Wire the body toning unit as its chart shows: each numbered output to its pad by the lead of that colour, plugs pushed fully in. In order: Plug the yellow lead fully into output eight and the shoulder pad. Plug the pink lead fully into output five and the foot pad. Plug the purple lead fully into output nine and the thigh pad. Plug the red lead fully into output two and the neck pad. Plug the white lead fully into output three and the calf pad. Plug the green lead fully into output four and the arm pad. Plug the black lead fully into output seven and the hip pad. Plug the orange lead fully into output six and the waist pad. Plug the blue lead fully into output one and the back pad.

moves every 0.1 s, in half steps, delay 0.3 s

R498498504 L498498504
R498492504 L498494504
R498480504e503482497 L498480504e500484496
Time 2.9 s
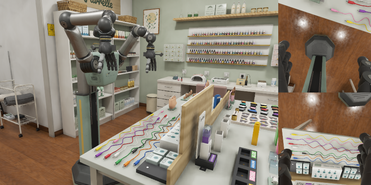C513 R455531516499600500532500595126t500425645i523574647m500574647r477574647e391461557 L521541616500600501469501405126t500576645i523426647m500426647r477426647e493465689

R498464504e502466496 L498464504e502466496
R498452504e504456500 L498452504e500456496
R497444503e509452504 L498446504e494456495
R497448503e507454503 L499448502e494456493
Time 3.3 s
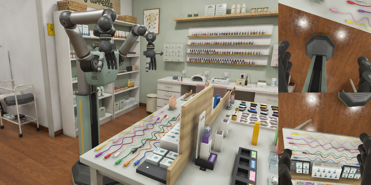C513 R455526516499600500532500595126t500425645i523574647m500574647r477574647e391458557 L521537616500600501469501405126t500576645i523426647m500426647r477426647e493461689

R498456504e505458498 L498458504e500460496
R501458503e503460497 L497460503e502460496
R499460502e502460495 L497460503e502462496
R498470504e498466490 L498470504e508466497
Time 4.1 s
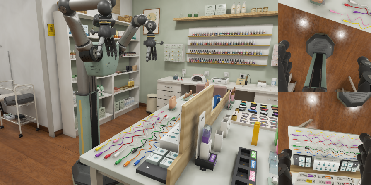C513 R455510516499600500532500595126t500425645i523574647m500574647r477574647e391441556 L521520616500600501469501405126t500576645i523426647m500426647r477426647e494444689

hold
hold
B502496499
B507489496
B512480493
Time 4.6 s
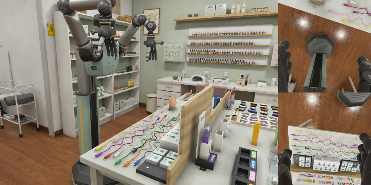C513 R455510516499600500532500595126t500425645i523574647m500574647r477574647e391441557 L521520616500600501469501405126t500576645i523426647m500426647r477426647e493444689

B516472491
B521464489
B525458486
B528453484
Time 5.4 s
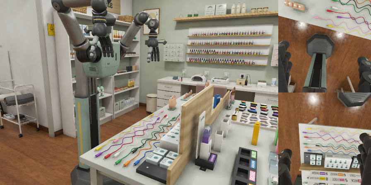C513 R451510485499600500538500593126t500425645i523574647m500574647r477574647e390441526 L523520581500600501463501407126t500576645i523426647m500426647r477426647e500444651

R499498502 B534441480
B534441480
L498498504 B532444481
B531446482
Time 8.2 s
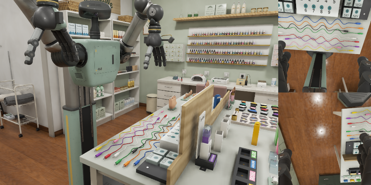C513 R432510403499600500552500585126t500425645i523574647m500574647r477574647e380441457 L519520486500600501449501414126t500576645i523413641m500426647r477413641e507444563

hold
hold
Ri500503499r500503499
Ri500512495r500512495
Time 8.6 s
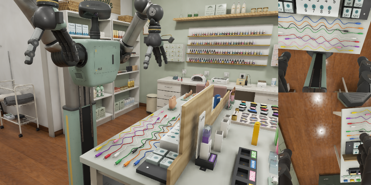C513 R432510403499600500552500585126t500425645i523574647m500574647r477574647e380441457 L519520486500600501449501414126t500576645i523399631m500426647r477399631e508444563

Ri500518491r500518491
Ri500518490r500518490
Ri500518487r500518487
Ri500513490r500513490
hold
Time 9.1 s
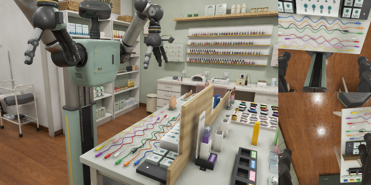C513 R432510403499600500552500585126t500425645i523587641m500574647r477587641e380441457 L519520486500600501449501414126t500576645i523397629m500426647r477397629e508444563

Ri500504496r500504496
hold
R497498503
R493502501
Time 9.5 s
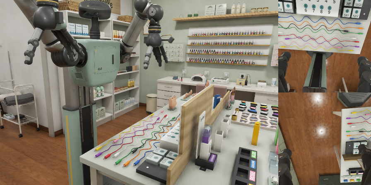C513 R432510403499600500552500585126t500424645i523602630m500574647r477602630e380441457 L519520486500600501449501414126t500576645i523397629m500426647r477397629e508444563

R486506498501502498500
R476512495
R468518494502502496500
R461524493502502496500
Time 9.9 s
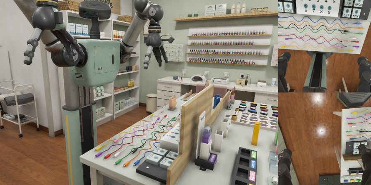C513 R432510402500600500552500585126t500424645i523602629m500574647r477602629e378441456 L519520486500600501449501414126t500576645i523397629m500426647r477397629e508444563

R455530493502502495500
R452538494504502495500
R450550495505502494500
R451560497507500494500
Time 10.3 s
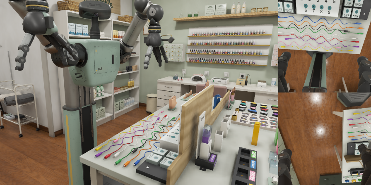C513 R425514401502600502553497585126t500424645i523602629m500574647r477602629e373445455 L519520486500600501449501414126t500576645i523397629m500426647r477397629e507444563

R455568502507496494500
R462578507508496493500e453560478
R470588513510494492500e453570474
R480596519510490492500e459576470
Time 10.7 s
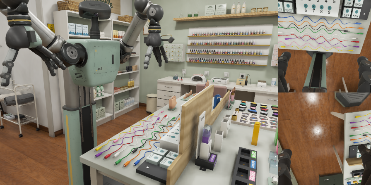C513 R414527399507599507553490584126t500424645i523602629m500574647r477602629e360455452 L518520486500600501449501414126t500576645i523397629m500426647r477397629e508444563

R493598525510486492500e468578470
R507598532510482492500e476582467
R524600539510478492500e484584464
R536598547509476491500e495584463
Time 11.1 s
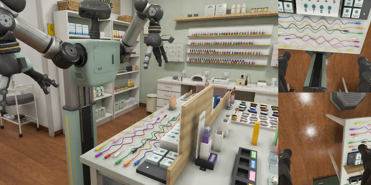C513 R408548402513598515547480586126t500424645i523602629m500574647r477602629e350472447 L518520486500600501449501414126t500576645i523397629m500426647r477397629e508444563

R547592552507472490500e504584462
R559588558507466490500e513586457
R567578561504464491500e527578455
R570568563502462492500e538568456
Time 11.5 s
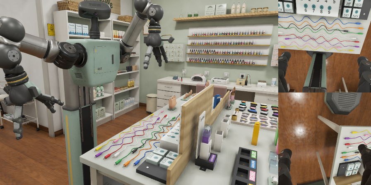C513 R415570411516595526530471591126t500424645i523602629m500574647r477602629e347490439 L519520486500600501449501414126t500576645i523397629m500426647r477397629e508444563

R572556564498460490500e545560459
R572548564496458489500e551554460
R570538563493456490500e560540461
R563530560492458494500
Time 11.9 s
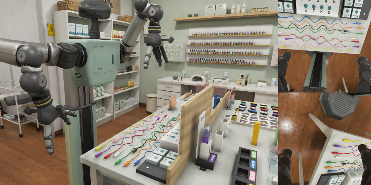C513 R429587424514593533501467594126t500424645i523602629m500574647r477602629e355506430 L519520486500600501449501414126t500576645i523397629m500426647r477397629e508444563

R556524556489458495500
R550516549487458494500e564510470 Le499502493
R544512542485460493500e563500474
R542508539483458494500e569490474 Le501502494
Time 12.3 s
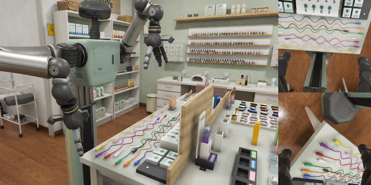C513 R444595437509594532468472591126t500424645i523602629m500574647r477602629e368513421 L519520486500600501449501414126t500576645i523397629m500426647r477397629e508444563

R533504533484460497500e565486477
R525500522484466497500e556480484 Le498504495
R517500516483470499500e552476488
R512498512483472499500e544474490
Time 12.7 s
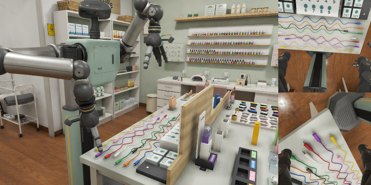C513 R453598445504597523441483579126t500424645i523602629m500574647r477602629e382511416 L519520486500600501449501414126t500576645i523397629m500426647r477397629e508444563

R510496507485474500500e541472492
R507494503485478500500e535474496
R506494501487482499500e525478498
R503494499489486499500
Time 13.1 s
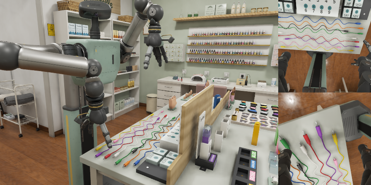C513 R457598447501599512424493565126t500424645i523602629m500574647r477602629e392506414 L519520486500600501449501414126t500576645i523397629m500426647r477397629e508444563

R500496500491488500500e524482500
R500498500493492501500
R502496501496496500500
hold
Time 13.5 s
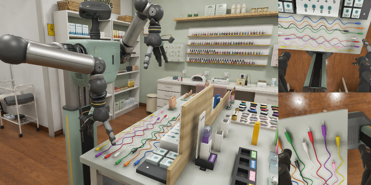C513 R458598446500600503416499555126t500424645i523602629m500574647r477602629e397502414 L519520486500600501449501414126t500576645i523397629m500426647r477397629e508444563

hold
hold
hold
R498498504500498500500
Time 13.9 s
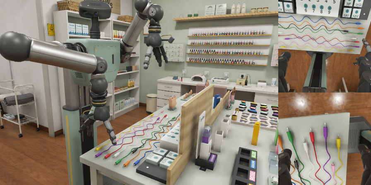C513 R459597446500600500415500552126t500424645i523602629m500574647r477602629e398501414 L519520486500600501449501414126t500576645i523397629m500426647r477397629e508444563

R498496504
hold
R500496504
hold
hold
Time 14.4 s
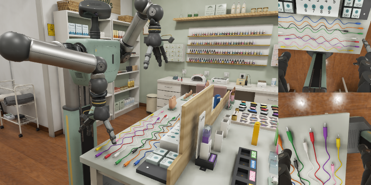C513 R458597446500600500414500552126t500424645i523602629m500574647r477602629e398501414 L519520486500600501449501414126t500576645i523397629m500426647r477397629e508444563

R498500505t500502500m500499500 L499512517500492500500t500498500m500502500
R497502507t500505500m500495500 L499528535500484500500t500495500m500505500
R496502509t500508500m500492500 L502544554500476500500t500492500m500508500
R498502510t500510500m500490500 L504556568498470499500t500490500m500510500
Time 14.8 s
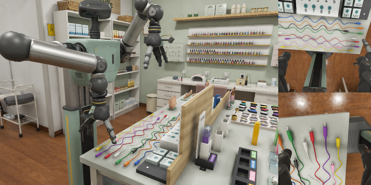C513 R458597446500600500414500552126t500425645i523602629m500574647r477602629e398501414 L518521487500600501451501413126t500575645i523397629m500426647r477397629e510444564

R497502512t500510500m500489500 L503564574500466500500t500490500m500511500
R495504511t500509500m500489500 L503566576500464500500t500491500m500511500
R493504510t500507499m500489499 L502564572500466500500t500493500m500511500e548532553
R492506512t500506499m500489499 L502566573500464500500t500494500m500511500
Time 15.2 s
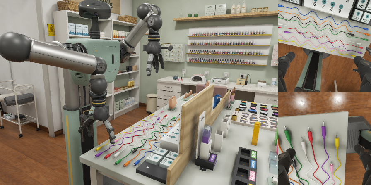C513 R458598448500600500414500552109t500435645i523602629m500562647r477602629e399501414 L519533500500600501471501404110t500565645i523397629m500438647r477397629e523449575

R492506514t500506500m500489500 L502564573500464500500t500494500m500511500
R493506516t500507500m500489500e511494501 L503564574499466502500t500493499m500511500
R492508518t500508500m500489500 L503564574500466500500t500492499m500511500
R492508518t500509500m500488500 L503564574500464500500t500492499m500512500
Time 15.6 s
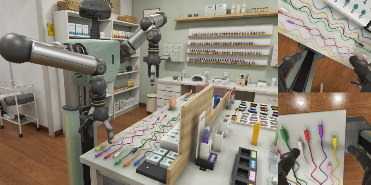C513 R456599450500600500414500552089t500443645i523602629m500549646r477602629e399502414 L520548516500600500497500400089t500557646i523397629m500451647r477397629e534457587

R489508519t500509500m500488500 L502566573500464500500t500492500m500512500
R492508518498502499500t500509500m500488500 L502566573500466500500t500491500m500512500e525538547
R492510518t500509500m500488500 L503566574500466500500t500491500m500512500e520536547
R492510518t500509500m500488500 L503564574500464500500t500491500m500512500
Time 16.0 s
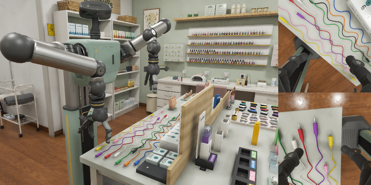C513 R455602453500600500414500552067t500451645i523602629m500536647r477602629e400502414 L521563532500600500524500403068t500549645i523397629m500464647r477397629e541466599

R493508516t500509500m500488500 L503566574500464500500t500491500m500512500
R493508515t500510500m500495500 L503566574500466500500t500490500m500506500
R493508515t500511500m500495500 L503564574500466500500t500488500m500505500
R494508513t500512500 L503566574500464500500t500488500
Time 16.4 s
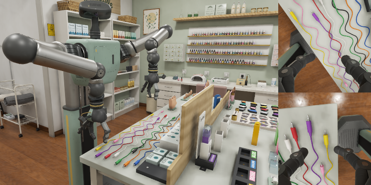C513 R453604457500600500415500552044t500460645i523602629m500523647r477602629e402503414 L521578547500600500549500413045t500540645i523397629m500477647r477397629e546476610

R493508510t500513499 L502568573500464500500t500488500e502552558
R494506508m500499500 L502566572500466500500t500488500e497552560
R496506505t500510497i500499501m500484494r500499501 L501564571501466498500t500491497i500502501m500515494r500502501e495572573
R498506504t500501500i500501500m500499500r500501500 L502558563501470498500t500499500i500501500m500500499r500501500e490570566
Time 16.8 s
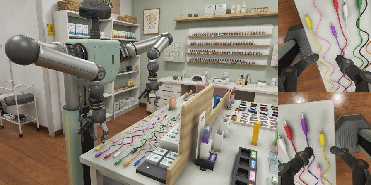C513 R452606459500600500415501552030t500470645i523602629m500518647r477602629e404503413 L522590561500600499568500426030t500529645i523397629m500482647r477397629e548485620

R499506502t500502501m500502501 L503550547500480500500t500498500m500498500
R499506502t500505499i500499501m500498499r500499501 L502538529500486500500t500499501i500498499r500498499
Rt500515495i500495505m500481491r500495505 L499520511i500499500r500499500e498524510
Rt500501500i500499500m500503501r500499500 Li500499500r500499500
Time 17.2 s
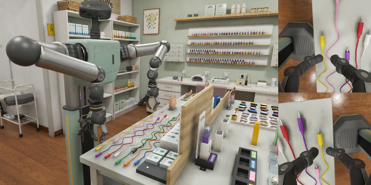C513 R452607460500600500415500552017t500478644i523603628m500513645r477603628e405505413 L523606576500600499584500446018t500521644i523399630m500486645r477399630e545501638

Rt500498501i500501499r500501499 Lt500499500
L497498501
hold
hold
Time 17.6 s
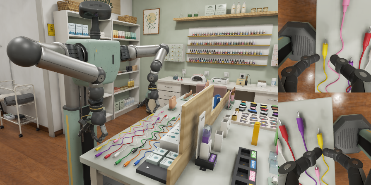C513 R452608460500600500415500553009t500484643i523601630m500511645r477601630e405505413 L523608577500600500585500448019t500520645i523397629m500483646r477397629e545504639

R498500499 L497498501
hold
hold
R497498501
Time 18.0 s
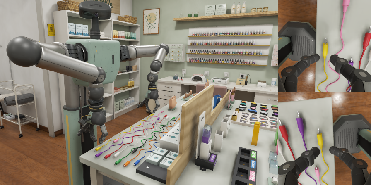C513 R452608460500600500415500552018t500481644i523603629m500517647r477603629e405505413 L523608578500600500585500448019t500519645i523397629m500483646r477397629e545504639

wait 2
R499512497500498500500 L498510499500498500500
R499524493 L500524500500494500500
R499526493500498500500 L500526500e503528499
R499522497500498500500 L500522500e503530499
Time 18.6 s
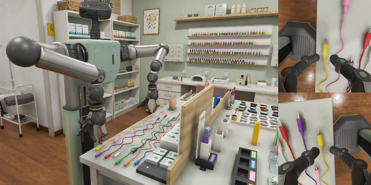C513 R452608460500600500415501552018t500481644i523603629m500517647r477603629e405506413 L523608578500600500585500448019t500519645i523397629m500483646r477397629e545504639

R500518500e503518499 L499518502
R499516502e498524499 L499514502
L497508501
R498502499
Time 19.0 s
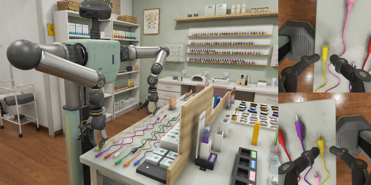C513 R452614458500600500414500551018t500481644i523603629m500517647r477603629e405509413 L523614577500600500587500450019t500519645i523397629m500483646r477397629e546509638

Lm500500501
Rt500500501
L497504501
R498500499m500502501 L497502501m500499501
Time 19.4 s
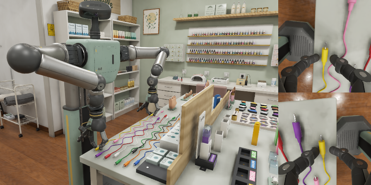C513 R452615458500600500414500551018t500481644i523603629m500517646r477603629e405510413 L523615577501600499587499450019t500519645i523397629m500483646r477397629e546510638

R498498499t500501501m500499501 L497498501t500499501m500501501
Rt500504500m500495500 Lt500496500m500504500
Rt500505500 Lt500495500m500505500
Rt500506500m500494500 Lt500494500m500505500
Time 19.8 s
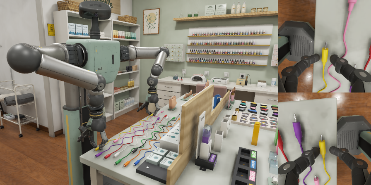C513 R452615458500600500414500551018t500482645i523603629m500517646r477603629e405510413 L523615577500600500587500450019t500519645i523397629m500483646r477397629e546510638

Rt500504499i500498501m500495498r500498501 Lt500499500m500501500
Rt500505498i500494505m500493497r500494505 Lt500496499i500502501m500506498r500502501
Rt500505498i500494505m500493497r500494505 Lt500495498i500504504m500507497r500504504
Ri500495504r500495504 Li500506505r500506505
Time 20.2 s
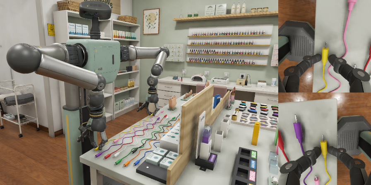C513 R452615458500600500414500551009t500486645i523603629m500512647r477603629e404510413 L523615577500600500587500450010t500515645i523397629m500488647r477397629e546510639

Ri500494505r500494505 Li500504504m500505498r500504504
Ri500493505r500493505 Li500504503r500504503
Ri500493504r500493504
R497498501499502502500i500494504r500494504 L499498502501498498500
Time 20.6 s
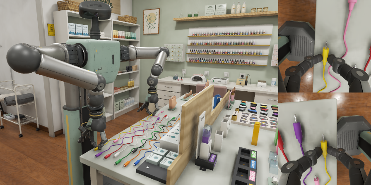C513 R452615458500600500414500551006t500487645i523596634m500511646r477596634e404510413 L523615577500600500587500450007t500514645i523403634m500489646r477403634e546510639

R496498498496510505500 L502498505507490499500
R495498496490520508500 L505498509512480497500
R494500493487526514500 L506500511518474495500
R493500492487530514500 L507500514520474496500
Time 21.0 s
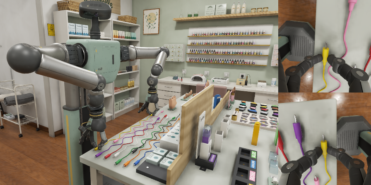C513 R452615458499600500414500551006t500487645i523589639m500511646r477589639e405510413 L523615577500600500587500451007t500514645i523408638m500489646r477408638e546510638

R493500492485530513500 L507500514520472496500
R490500493485530513500i500499501r500499501 L507500514518472495500
R492500494486530516500e564486514 L507500514519472493500e515496448
R493500492486530516500e565476517 L507500514520474494500e516484441
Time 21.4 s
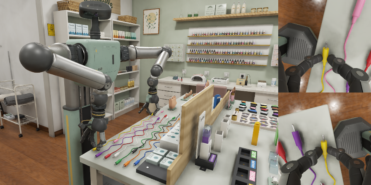C513 R450615456489599491427498568006t500487645i523588640m500511646r477588640e419509414 L525614580502599514595502469007t500514644i523409639m500489646r477409639e550508626

R493500490487528514500i500500499r500500499e556482517 L507502514520474496500e511478441
R493500492488526512500e546488515 L508502512517476497500e507486457
R493500497492516507500e527492508 L503500508510486498500
Ri500500501r500500501e513498506
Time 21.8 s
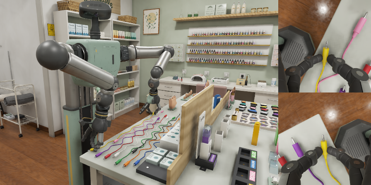C513 R449615454477596485442499581006t500487644i523587641m500511646r477587641e429507416 L526614583503596526599501487006t500513644i523409639m500489646r477409639e552507618

R497500501 Lt500499500
Rt500502500i500500501m500496499r500500501 Lm500504499
Ri500503498m500495499r500503498 Li500496497r500496497
Ri500506496m500496499r500506496
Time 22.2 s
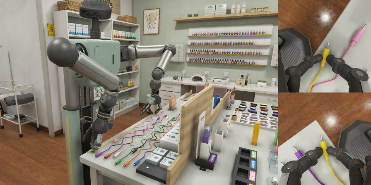C513 R448615453470594483453501588005t500488644i523588640m500511646r477588640e435505418 L528614585501594534600500498006t500512644i523409639m500489646r477409639e553505612

R494500504i500506495m500495498r500506495 L493500506m500505498
R485500509498500504500t500503499i500504497m500494498r500504497 L484500510503500499500t500498499m500506498
R476500513 L479502512504500500500i500498499r500498499
R475500515498500504500e516496507 L479500512504500500500e503496479
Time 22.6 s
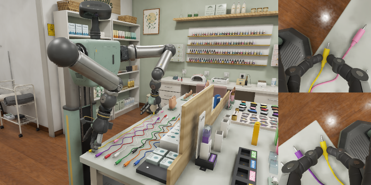C513 R448615453470594483452501588005t500488645i523591638m500511646r477591638e435505418 L527614585501594534600500498006t500513644i523408638m500489646r477408638e553505612

R483502512492500503500e540488518 L481502509505500494500i500499499r500499499e505488456
R492504507481500498500m500495498e565494530 L489504504507500484500m500504499e503494431
R498508505474502499500i500504497m500496499r500504497e587504544 L493508501511498476500t500498500m500503499e498504403
R498512505471502502500e603508563 L493512501516498474500i500501501r500501501e495508377
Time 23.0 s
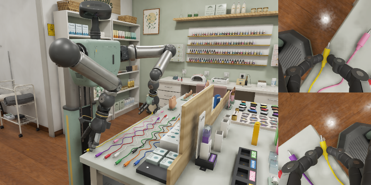C513 R444615456468593481453501588005t500488645i523591638m500511646r477591638e440504420 L524614587502593537600499498006t500513644i523406637m500490646r477406637e554504607

R498516505470504508500m500496499e610512577 L494516499521496479500e482512366
R499518506474506514500m500495498e602518584 L494518499525494483500m500504499e472516373
R500518504479506521500i500502498m500493497r500502498e582520580 L495520498528494491500t500497499i500499499m500505498r500499499e467520390
R500518504484508526500t500504499i500501499r500501499e568520573 L496520498530492496500t500496499m500506498e464518406
